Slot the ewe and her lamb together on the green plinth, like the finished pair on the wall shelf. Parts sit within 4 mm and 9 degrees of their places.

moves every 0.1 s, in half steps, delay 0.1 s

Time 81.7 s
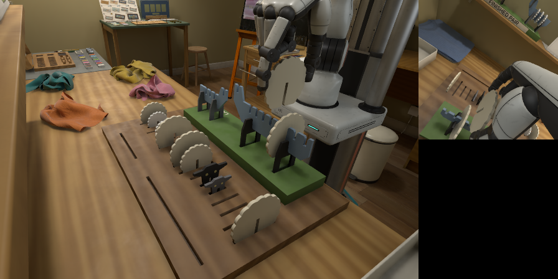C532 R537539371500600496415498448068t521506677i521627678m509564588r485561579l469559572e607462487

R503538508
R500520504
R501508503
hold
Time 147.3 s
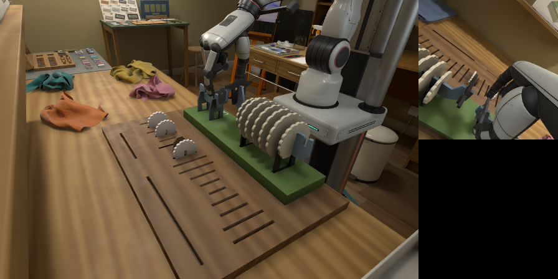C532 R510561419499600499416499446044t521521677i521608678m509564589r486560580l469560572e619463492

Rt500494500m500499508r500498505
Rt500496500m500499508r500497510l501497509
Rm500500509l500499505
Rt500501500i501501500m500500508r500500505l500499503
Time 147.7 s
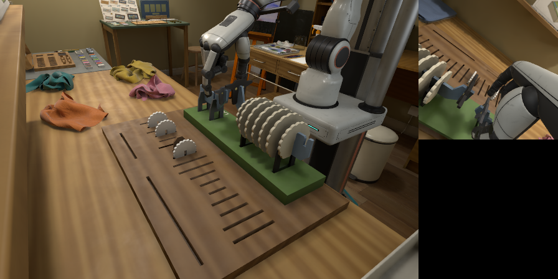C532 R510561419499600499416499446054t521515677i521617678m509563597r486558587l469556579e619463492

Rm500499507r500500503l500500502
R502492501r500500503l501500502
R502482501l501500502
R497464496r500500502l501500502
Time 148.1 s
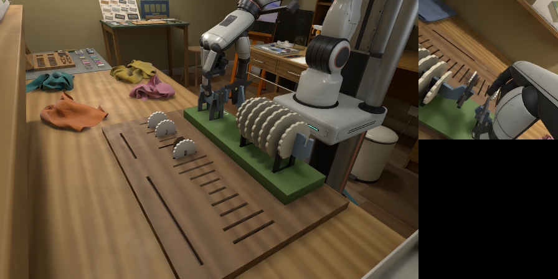C532 R510560419500600499416499446053t521516677i522617678m509562605r486558592l469556581e620463492

R489448490l500500502
R478442473
R460450451l500499501
R448470435l501499501
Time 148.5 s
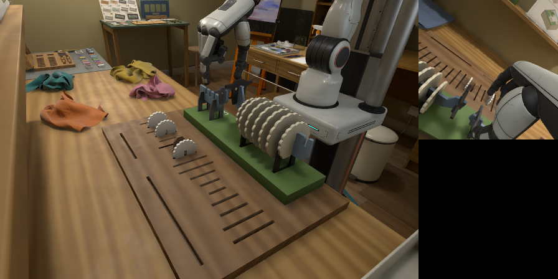C532 R508550416499600499416499446053t521516677i522617678m509561605r486558593l469556584e619463492

R441488425502502501500
R443508426
R446526430
R451546437
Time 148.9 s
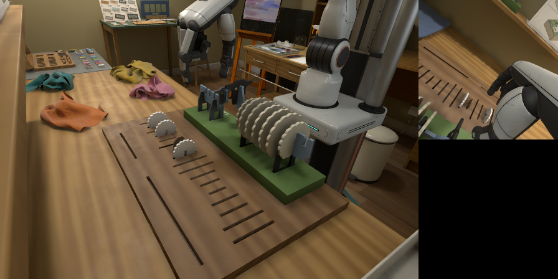C532 R496547401500600501415501447053t521516677i522617678m509561605r486558594l470555585e603462482

R460566451
R471580465496502503500
R480588474
R488592485
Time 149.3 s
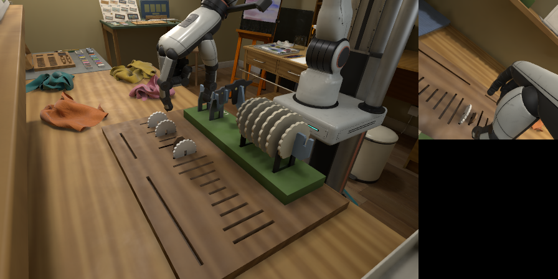C532 R487560389500600501415501447053t521516677i522617678m509562605r486558594l470555585e590464471

R493596492
R496588498
R501574503499500502500
R503554504
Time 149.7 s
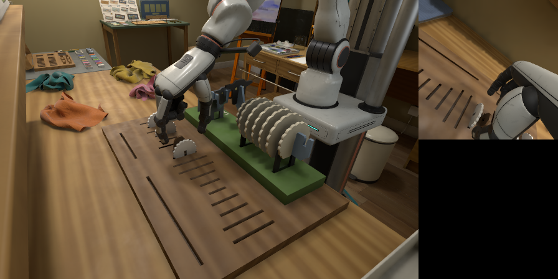C532 R484580386500600501415500448052t521516677i522617678m509562605r486558594l470555585e582467464

R503536504
R501518503
hold
hold
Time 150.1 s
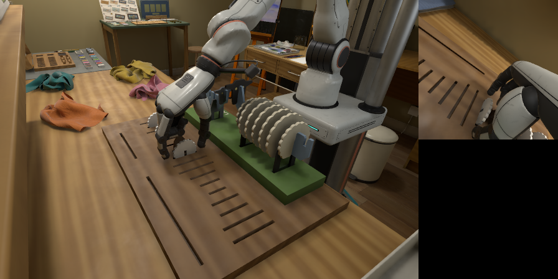C532 R484589386499600500415500447052t521516677i522617678m509562605r486558594l470555585e578469462

hold
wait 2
R503498504
hold
hold
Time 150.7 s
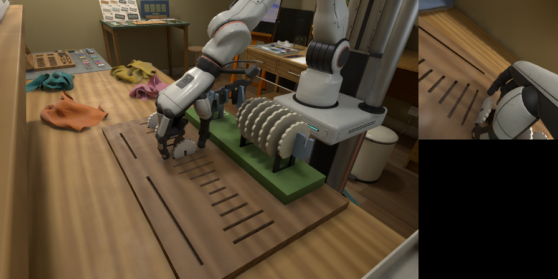C532 R485589386499600500415499448052t521516677i522617678m509562605r486558594l470555585e579469462

hold
Rt500506500i500495500
Rt500511500i500489500
Rt500512500i500488500
Rt500511500i500488500
Rt500510500i500488500
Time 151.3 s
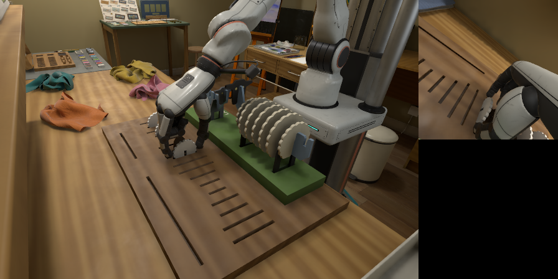C532 R484589386499600500415499448039t521525677i522608678m509561605r486558594l470555585e579469462

Rt500503499i500494499m500500499r500500499l500500499
Rt501510498i501488498m500500496r500500496l500500497
Rt502517496i503482495m500500495l501500496
R501492503i502483497m500500495r500500496l501501496
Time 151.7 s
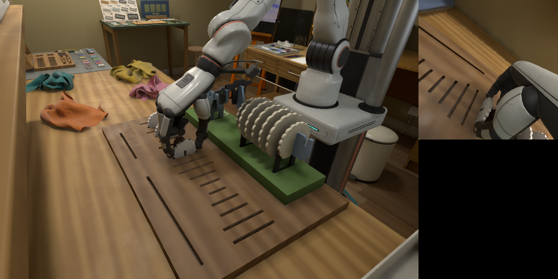C532 R485589386499600500415499448037t521525677i521605678m509562604r486558592l470555583e579469462

R502482501t501521496i502480496m500500495r500500496l501501496
R502464501m500500496r500500496l501501496
R501444503m500500496r500501496
R501426507m500500496r500501496l500501497
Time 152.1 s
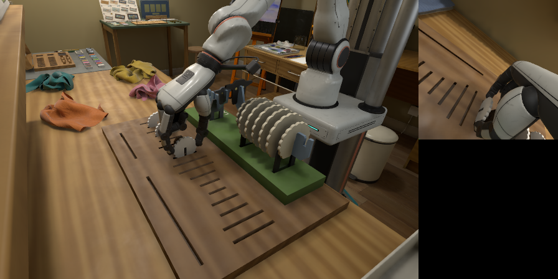C532 R485586386499600500415499448035t521527676i521605678m509562597r486557587l470556578e580468463

R505414512
R511412522m500500496r499501496l500501497
R517416533
R519422546m500501497r499501497l500501498
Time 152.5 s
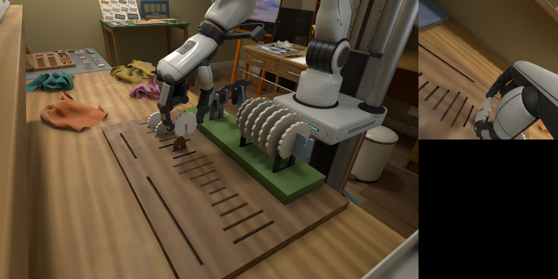C532 R486569388499600500415499448035t521527676i521605678m509562593r486558583l470557575e587465469

R525432557
R531444567m500502498r500502498l500501499
R534454574
R535464581
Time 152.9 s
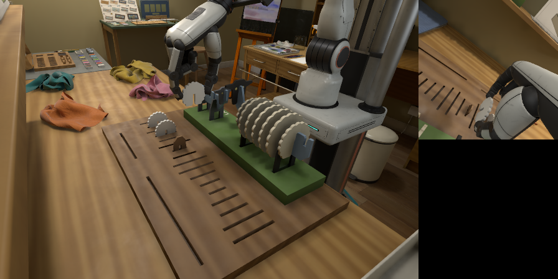C532 R491554400498600500415498448036t521527676i521605678m509563590r486559580l469559573e599462479

R537472582
R540484585
R540500585
R533522573
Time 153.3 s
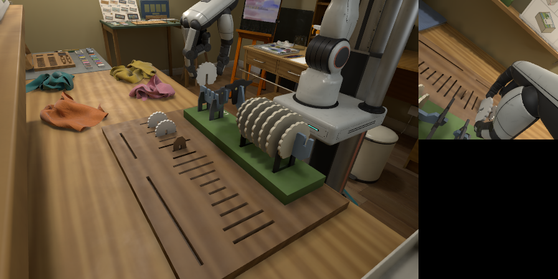C532 R499548417498600499415498448036t521527676i521605678m509564589r486560580l469559572e614462488

R521540551
R511546530
R504536513
R503520504
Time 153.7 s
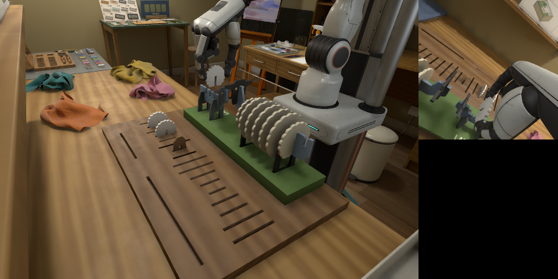C532 R504554428499600500415499448036t521527676i521605678m509564589r486560580l469559572e622463490

hold
hold
hold
hold
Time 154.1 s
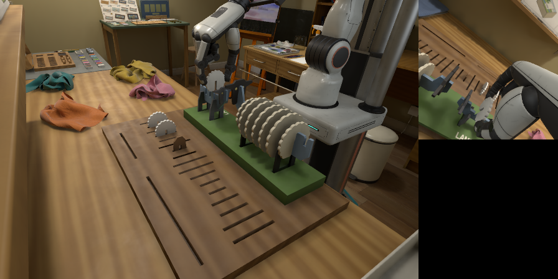C532 R504557429499600500415499448036t521527676i521605678m509564589r486560580l469559572e621463490

R500500500
R500502500
hold
R500500500
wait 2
R502504501
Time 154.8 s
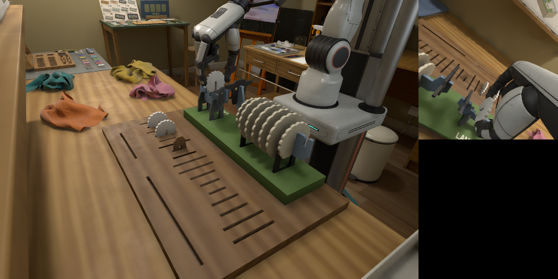C532 R504557429499600500415499448036t521527676i521605678m509564589r486560580l469559572e621463490

R504512502
R501520503
R499526502
R499530502
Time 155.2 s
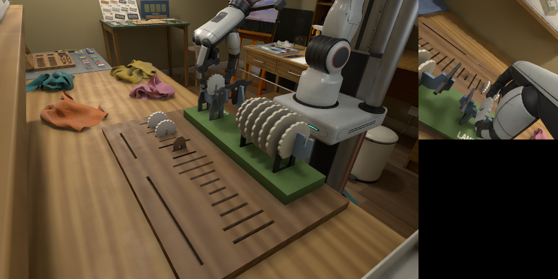C532 R504561429499600500415499448036t521527676i521605678m509564589r486560580l469559572e620463490

R500534500499500502500
R502536501
R502534501
R502528501
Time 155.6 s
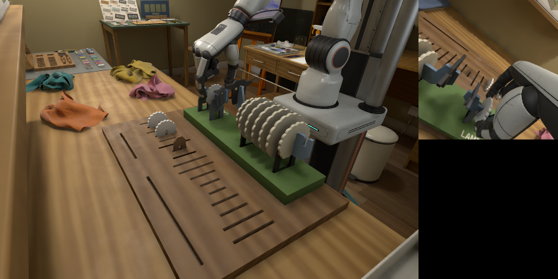C532 R504568429499600500415499447036t521527676i521605678m509564589r486560580l469559572e618463489

R499520502
R499510502
hold
hold
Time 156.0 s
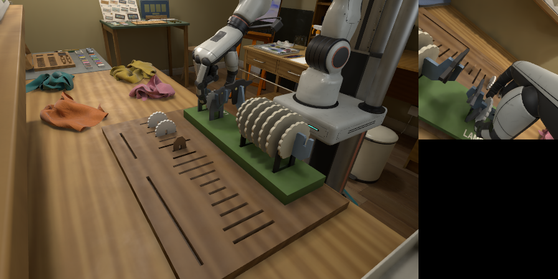C532 R504572429499600500415499448036t521527676i521605678m509564589r486560580l469559572e616462488

Rt501510499i501490499
Rt500499500i500499500
Ri500501500
Rt500498500i500501500
Rt500498500i500502500
Rt500498500i500502500
Rt500492500i500509500m500499506r500500504l500500503
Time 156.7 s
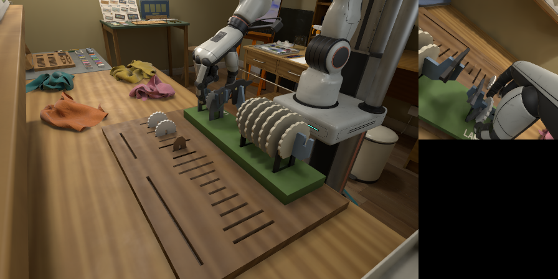C532 R504572429499600500415499448041t521523676i521608678m509564589r486560580l469559572e616462488

Rt500493500i500509500m500499508r500498505l500499505
Ri500507500m500499508r500496506l501496506
Ri500502500m500500509r500498508l501497507
Rm500499508r500500506l500500504
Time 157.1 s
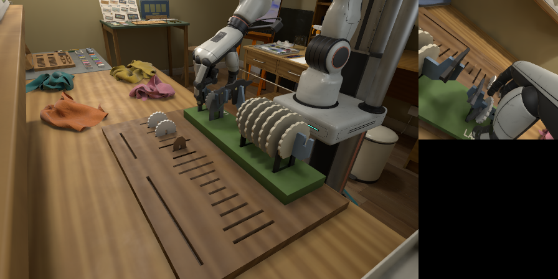C532 R504572429499600500415499448052t521517676i521616678m509563597r486557586l469556578e616462488

Rr500500506l500501504
R500492500m500500503l501500502
R500482500r500500503l501499503
R498464499r500500502
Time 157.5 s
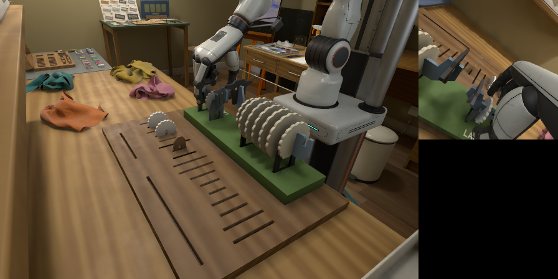C532 R504571429499600500415499448052t521516676i521616678m509562605r486557593l469556583e616462488

R492444498
R474436489
R451446477
R430470469
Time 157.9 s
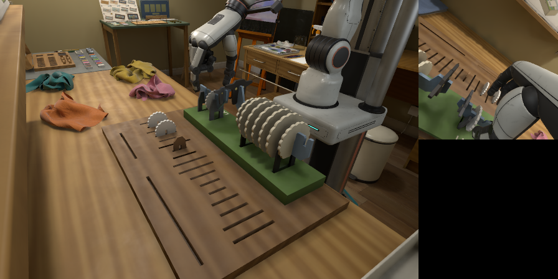C532 R500560427498600500415498448052t521516676i521616678m509562605r486557594l470556584e618463489

R422496465
R420518464500500500500
R420534464
R428546470
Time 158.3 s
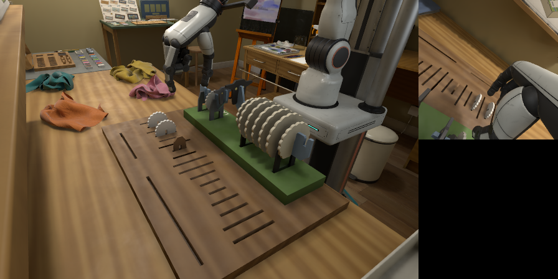C532 R483560419500600501415500447052t521516676i521616678m509562605r486557594l470556584e601462481

R438558473
R450570479
R463582484
R479580492
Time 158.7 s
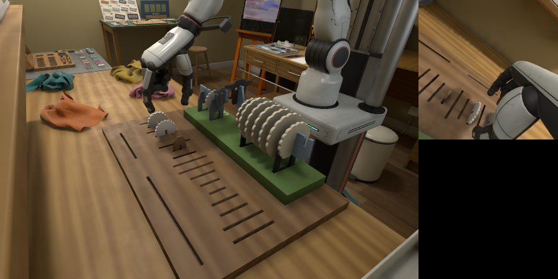C532 R471574413500600501415501447052t521516676i521616678m509562605r486557594l470556584e584465473

R492570498
R499554502
R501538503
R501518503
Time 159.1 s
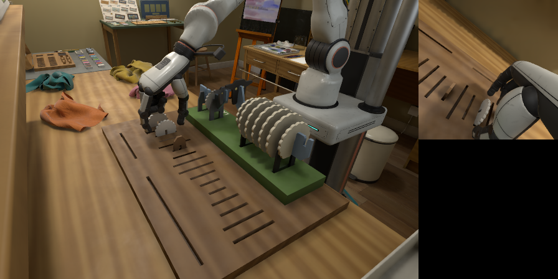C532 R468588412500600501415500447052t521516676i521616678m509562605r486557594l470556584e575468470

hold
R504500502
hold
hold
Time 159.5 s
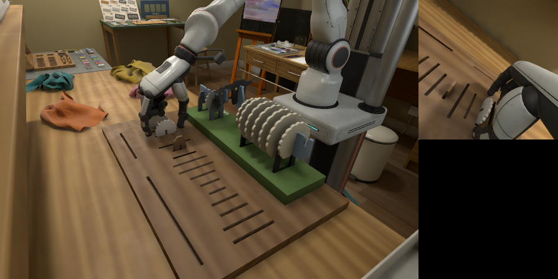C532 R468589413499600500415499447052t521516676i521616678m509562605r486557594l470556584e574469469

hold
hold
hold
R502496501
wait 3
Rt500506500i500494500
Rt500512500i500489500
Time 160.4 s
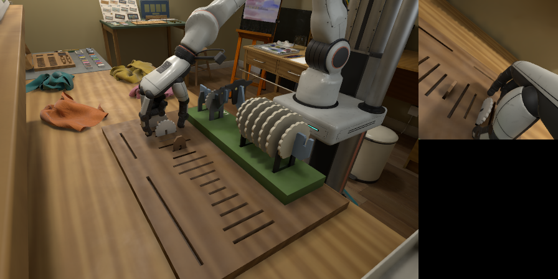C532 R468589412499600500415499447052t521516676i521616678m509562605r486557594l470556584e574469469

Rt500512500i500488500
Rt500511500i500487500
Rt500498500i500498500
Rt501504499i501492498m500500499r500500498l501500499
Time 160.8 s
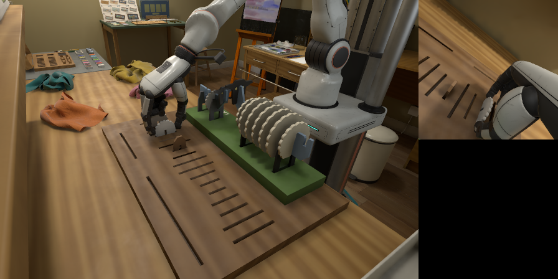C532 R468589412499600500415499447037t521526677i521606679m509562605r486557594l470556584e574469469

Rt501512498i502486497m500500495r500500496l501500496
Rt501519497i502483497r500500496
R501494503t501519497i502484497m500500495r500500496l501501496
R501484503t501521497i502482497m500500496r500500496l501501496
